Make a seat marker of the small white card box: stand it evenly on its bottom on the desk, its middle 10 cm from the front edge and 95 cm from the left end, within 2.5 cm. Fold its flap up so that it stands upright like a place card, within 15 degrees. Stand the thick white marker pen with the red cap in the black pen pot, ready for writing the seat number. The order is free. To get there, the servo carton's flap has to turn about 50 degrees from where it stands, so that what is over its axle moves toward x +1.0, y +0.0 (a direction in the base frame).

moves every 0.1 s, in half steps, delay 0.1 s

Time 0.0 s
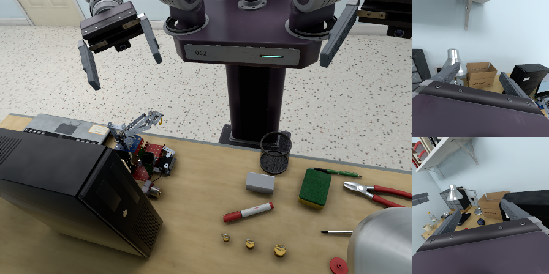C550 R455569347533518407406512468110e458507440 L543557317441520422421509561110e563506418

hold
R501506502501500502500 L498506501502502499500
R504518499504498502460 L496516505505504496460
R509538499506494505460 L491536509510508490460
R513562498511492509460 L485560513517512486460
R519588499517488513460 L477584519522520479460
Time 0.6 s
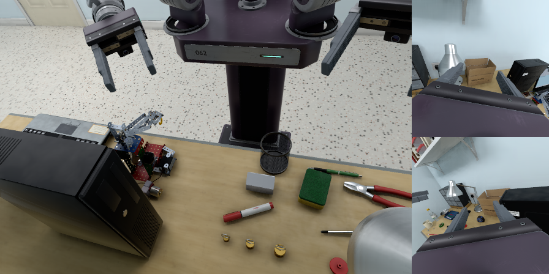C550 R456575347535522409406510466056e457508438 L542563318439527425424509565078e564506417

R524606502519486516460 L472602523526526474475
R526614509521486515470 L472612525528530470500
R528616515521486515500 L473614527527532469500
R528616522521486515500 L475612530524534468500
R527614527519488516500 L475610530523536466500
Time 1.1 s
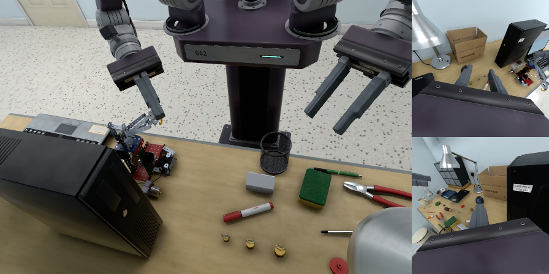C550 R462603348542541419410505456000e448515424 L535590324434557451445508583045e566509405

R528610532518488514500 L477608529520538466500
R527606535517488513500 L478606528517540466500
R526604540517490513500 L479604530513542466500
R526604543517490513500 L479604530510544466500
R528604546517490513500 L479606530510544466500
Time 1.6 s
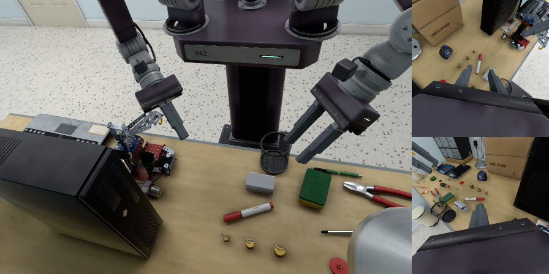C550 R469632357544557431415501448000e442528408 L529619331444581484481506598045e564517388

R529604548515490511500 L481606528507546465500
R527594547513490511500 L484598526505544469500
R523582542513492511500 L486584522501540474500
R516560533510494507500 L490560517500530480500
R511538522506496505500 L494538512499520488500
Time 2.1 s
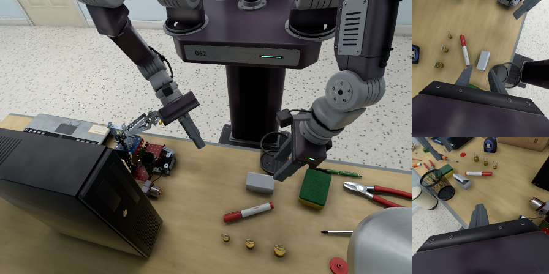C550 R476657368543569442420500441000e439547394 L524645337466594507521501598045e554529373

R507518513 L497518507498510494500
L500506503
hold
R500500503
hold
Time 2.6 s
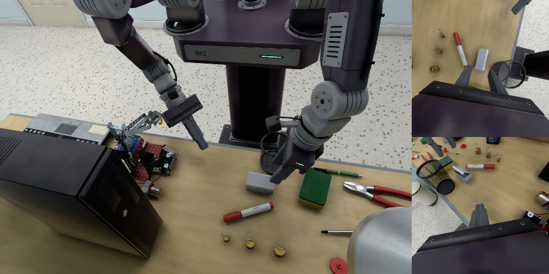C550 R477660370543571443420500440000e440552392 L524648338470595508528500596045e550533371

hold
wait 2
R501496502
L501496504
hold
hold
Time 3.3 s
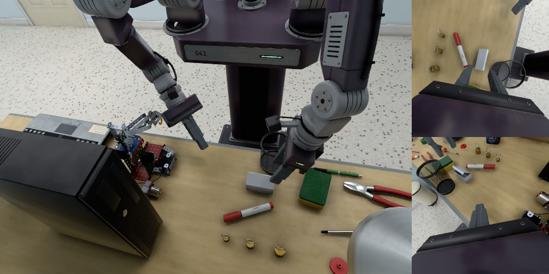C550 R477660370543571444420500440000e440551392 L524648338470595508527500596045e550532371

hold
L497516502502500499500
L491534504
L485554506
L481566508
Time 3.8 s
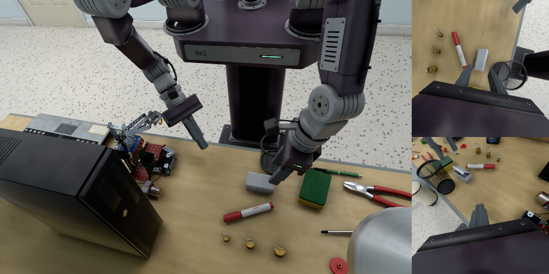C550 R477660370543571444420500440000e440551392 L523652339471595509527499596045e549535369

L481568508
L483558507
L489540505
L494522505
L498508501
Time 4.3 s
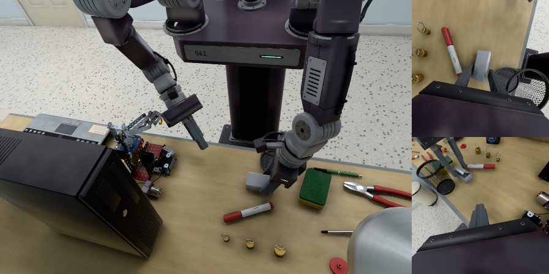C550 R477660370543571444420500440000e440551392 L518667340471595509528499596045e545546363

L500502500
hold
L501498502500500500484
hold
hold
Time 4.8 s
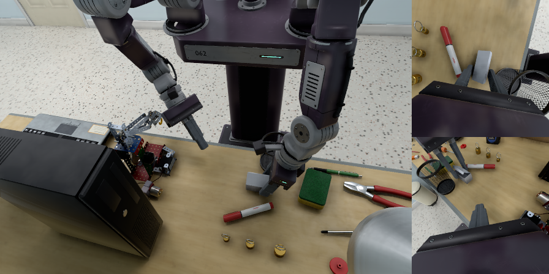C550 R477660370543571444420500440000e440551392 L518669340471595509527499596038e545547363

hold
L500496503
L498488501
L497478502
L487464507
L480458510
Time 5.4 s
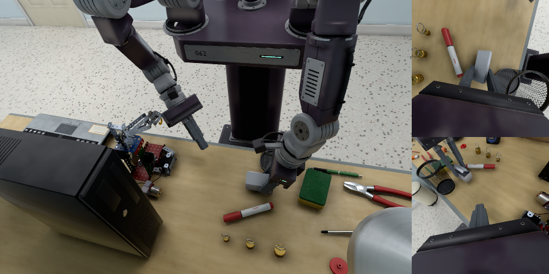C550 R477660370543571444420500440000e440551392 L518666340471595509527500596034e545545364

L477464509
L480476510
L487488507
hold
hold
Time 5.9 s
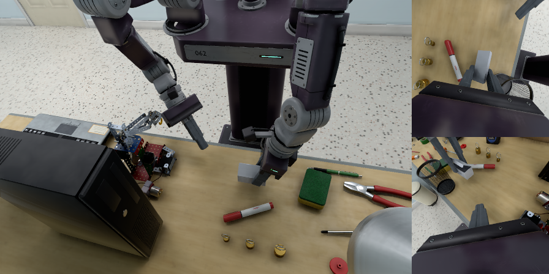C550 R477660370543571444420500440000e440551392 L513659342471595509527500596034e542539368

hold
hold
L487498509
L472498520
L451502535
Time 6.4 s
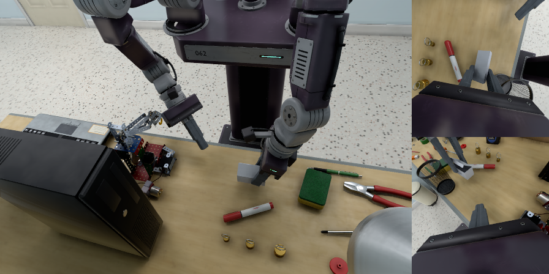C550 R477660370543571444420500440000e440551392 L512659342471595509527499596034e542539368

R504500502 L435506547498500501500
R514506499 L434518552
R529512499 L446528549
R544518496 L466534535
R550522494 L481530521
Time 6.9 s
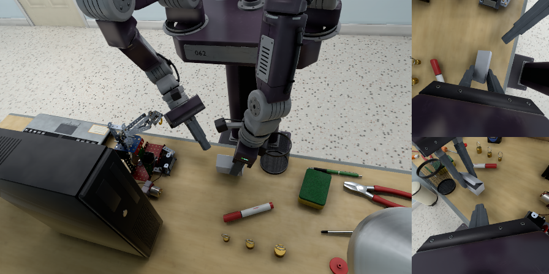C550 R480662370543571444420500440000e443553390 L497663354471595508527500596034e530540372

R543518494 L490522510
R528510497 L495512506
R514504499 L498506504
hold
hold
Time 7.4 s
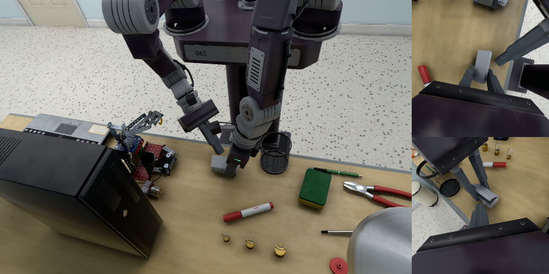C550 R489666368543571444420500440000e455559384 L494668357471595508527500596034e527544372

hold
R497498492
R494496485
R494490485
R495482486
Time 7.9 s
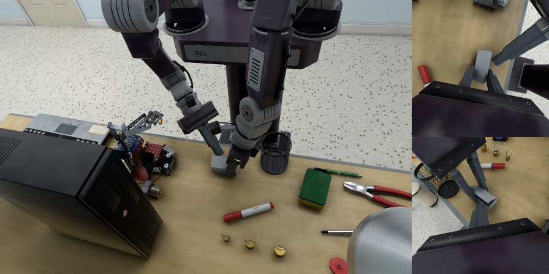C550 R488665366543571443420500440000e454558384 L494668357470595508527500596034e527544371

R496478488
R496480488
R496484484501502502500
R495486479
R496490481500500500500
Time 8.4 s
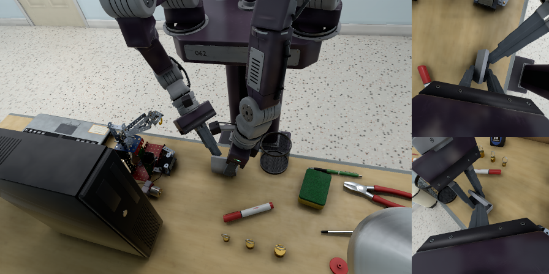C550 R487661363542571444420500440000e455551387 L494668357470595508527500596034e527544371

R496492484
R497496490
hold
hold
hold
R493494507 L501498502500500500524
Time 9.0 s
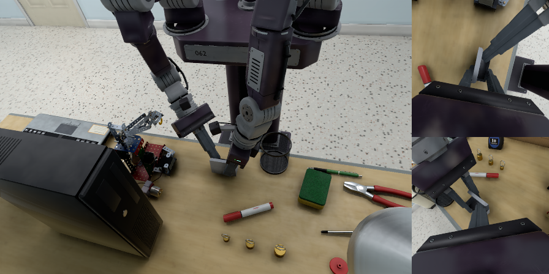C550 R486660359542571444420500440000e455549388 L494668356470595508527500596034e527544371

R483490514
R469478525
R458466530 L501496502
R456448524 L504486502
R463436514 L506472501
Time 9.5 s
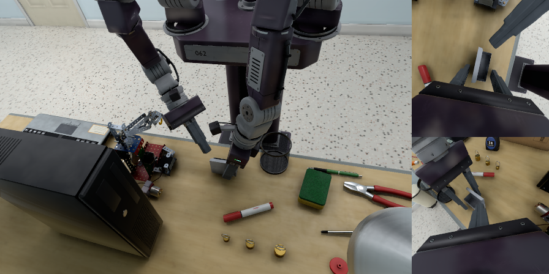C550 R479655364542571444420500440000e447545392 L494668356470595509527500596058e527544372

R476442505 L512446499
R489460498500500500540 L519426496
R496480498500500500540 L526422489500496503500
R500492500500500500540 L532432479500492507484
R500498500500500500540 L545462460502480516500
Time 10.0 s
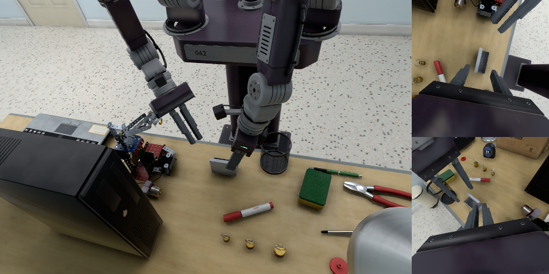C550 R474644364542571443420500440012e445532402 L497654355469595507526501597058e533533376

R503500500500500500540 L558492441502470523500
R503500500 L569514428501462529500
L572520421501460532500
L572522421499460530500
L565520426498462528500
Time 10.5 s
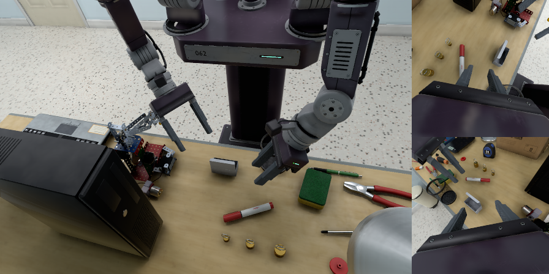C550 R474644364542571444420500440080e445532402 L514652337447585496496501600042e551536368

L549516445498470521500
L533510464498482514500
L516502484499490506500
hold
L498498501
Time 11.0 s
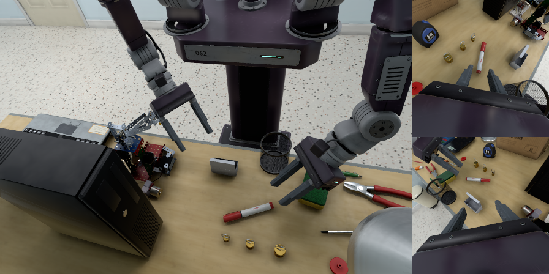C550 R474644364542571444420500440080e445532402 L524656327437576485477500597042e565545362

hold
hold
L496510501
L487522499
L478540496
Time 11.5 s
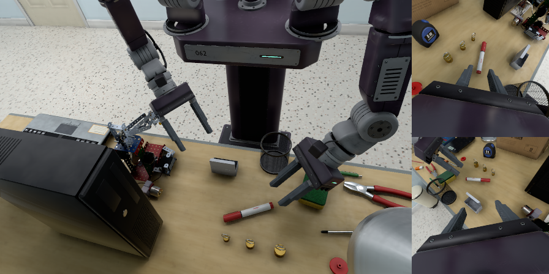C550 R474644364542571444420500440080e445532402 L523657327438577485477500597042e564545362

L474550494
L474548494
L476538495
L483526497
L490514500
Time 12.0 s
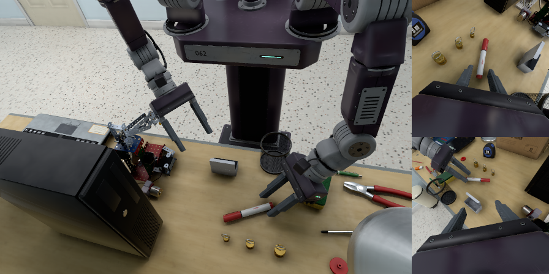C550 R474644364542571444420500440080e445532402 L516668325437577485477500597042e560556358

hold
L498500501
hold
L501500502500500500460
L501498502500500500460
L501498502500500500465
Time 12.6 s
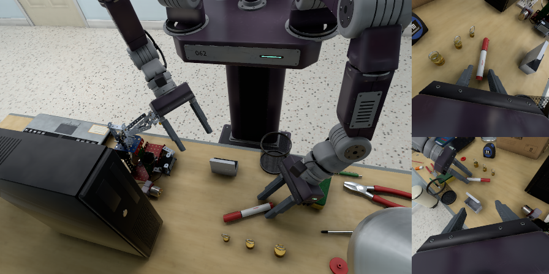C550 R474644364542571444420500440080e445532402 L515670325438577485477500597035e558558357

hold
L500496503
L500484503
L500466503
L501438502
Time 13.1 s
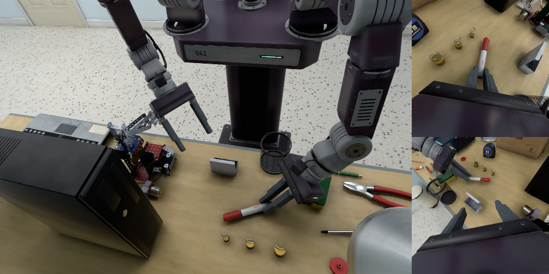C550 R474644364542571444420500440080e445532402 L515669325438577485476500597016e558557357

L500418503
L500424503
L500444503
L500470503
hold
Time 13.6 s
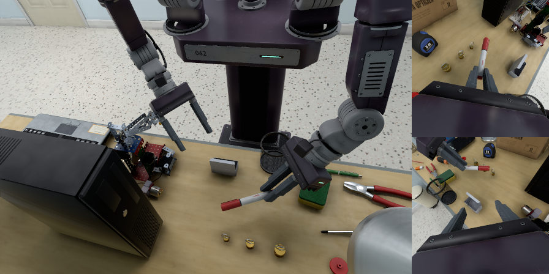C550 R474644364542571444420500440080e445532402 L516652325438577485476500597016e559543363

hold
L500498500
hold
hold
L501492504494506499500
L501486509489514498500
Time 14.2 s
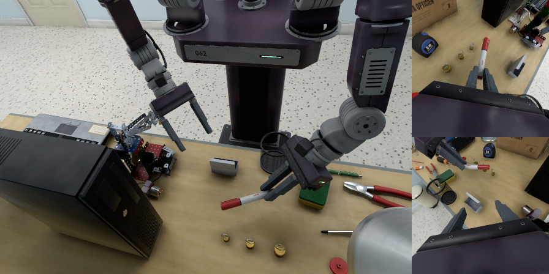C550 R474644364542571444420500440080e445532402 L516651325438577485477500597016e559542364

L502474513479528498500
L504462519470540497500
L505452524459552495500
L505446528453560492500
L505446531450564492500
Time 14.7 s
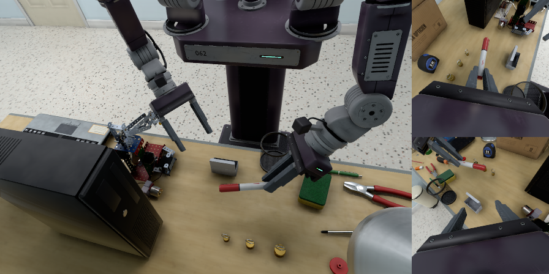C550 R474644364542571444420500440080e445532402 L516644328436575486505522597016e560536368

L505448531450566492500
L505452528448566493500
L505456528449566495500
L507458530449566495500
L507460530448564493500
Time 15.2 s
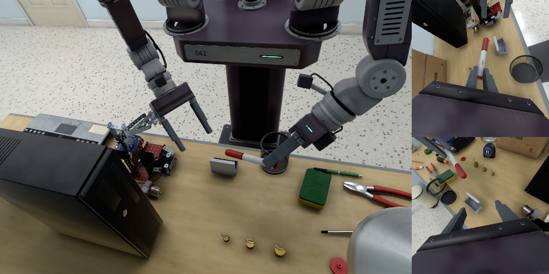C550 R474644364542571444420500440080e445532402 L518631335434574489556559559016e562526376

L504464529448562493500
L504468529451562493500
L505470528451564493500
L507472530449564495500
L507474530450566496500
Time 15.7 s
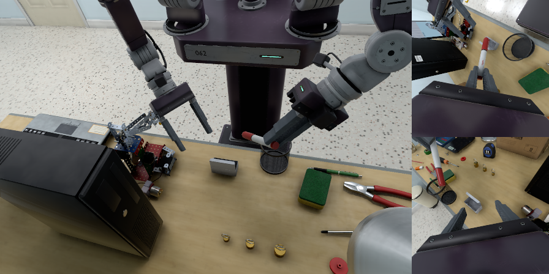C550 R474644364542571444420500440080e445532402 L519622342433574493574566489016e563519384

L507478530450566496500
L507480530450566496500
L506484533452566498500
L508486531453566499500
L507488530456564500500
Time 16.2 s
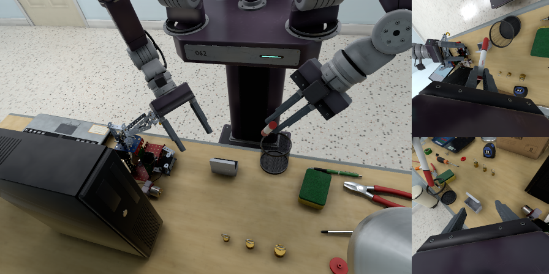C550 R474644364542571444420500440080e445532402 L521617349433574498554547430016e563516390

L504492526460558499500
L505494524466550500500
L503496518476534500500
L503498510486520501500
L502498506494510499500
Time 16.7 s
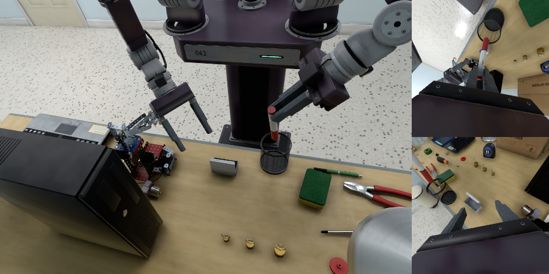C550 R474644364542571444420500440080e445532402 L522615356434575506507514401016e563514392

hold
L500498503
hold
hold
L501514502
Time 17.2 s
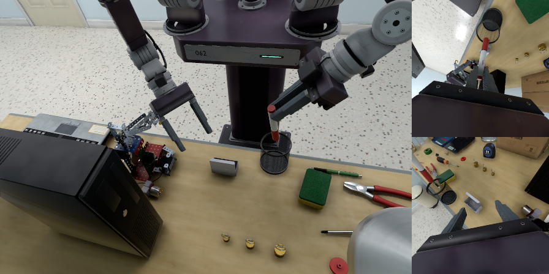C550 R474644364542571444420500440080e445532402 L523615356435575507502511401016e563514392

L501532502
L501556502
L502572503
L502582503
L502582503
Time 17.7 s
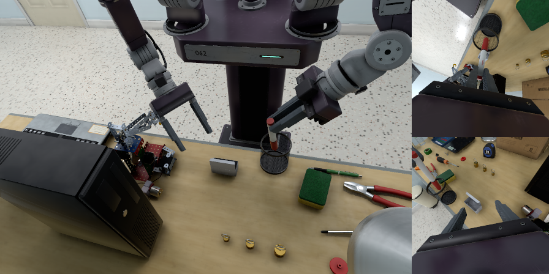C550 R474644364542571444420500440080e445532402 L523628357434575508502512401016e564520384

L502570503
L502554503
L501534502
L501520502
hold
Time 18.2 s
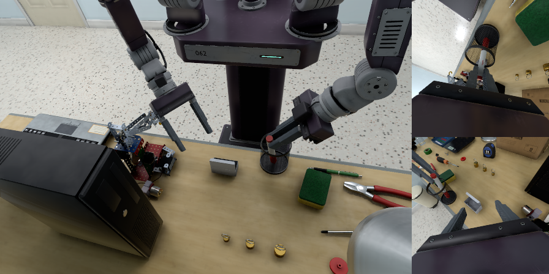C550 R474644364542571444420500440080e445532402 L523642357435575507502512401016e565530372

hold
hold
L500498503500500500528
hold
hold
hold
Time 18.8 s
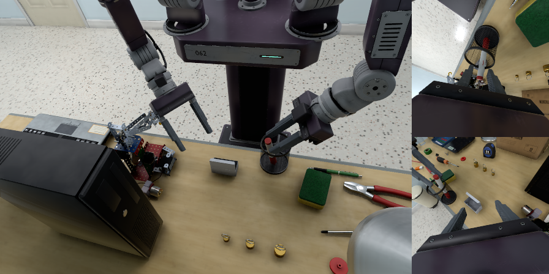C550 R474644364542571444420500440080e445532402 L523643357435575507503511401044e565531372

L503494500
L508488501
L517472500
L529454499
L539438499
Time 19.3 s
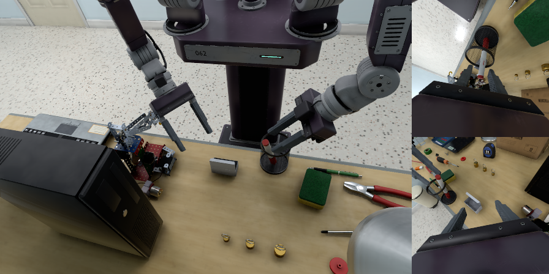C550 R474644364542571444420500440080e445532402 L525641357435575507503511401044e567529373

L546430499
L548424498500500500536
L549418497
L549416497
L549418497
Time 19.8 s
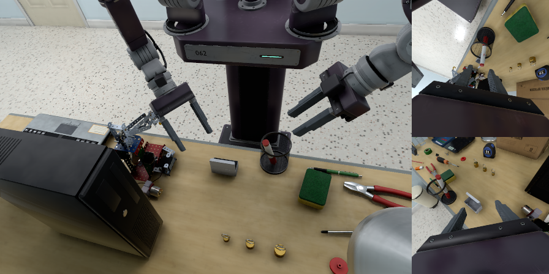C550 R474644364542571444420500440080e445532402 L536622356435576506503511401048e571518387

L540432498
L527454500
L514474502
L506488501
hold
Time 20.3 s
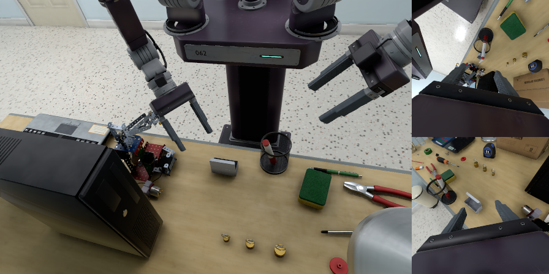C550 R474644364542571444420500440080e445532402 L545608355435576506503511401080e572514395

hold
hold
hold
hold
hold
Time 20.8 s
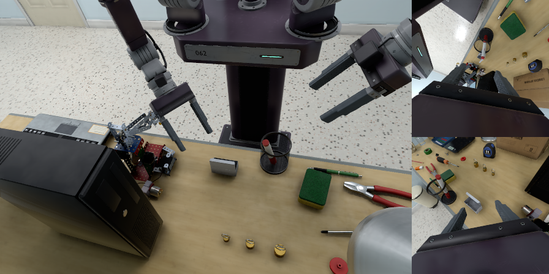C550 R474644364542571444420500440080e445532402 L546607355435575507503511401080e572514395

hold
hold
hold
hold
hold
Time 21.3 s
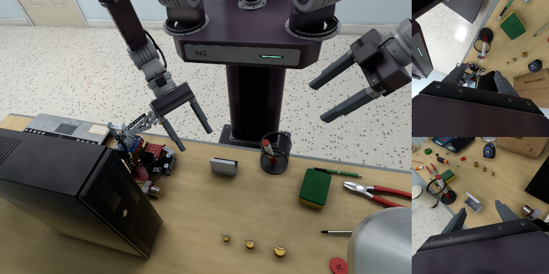C550 R474644364542571444420500440080e445532402 L546607355435575507503511401080e572514395

done
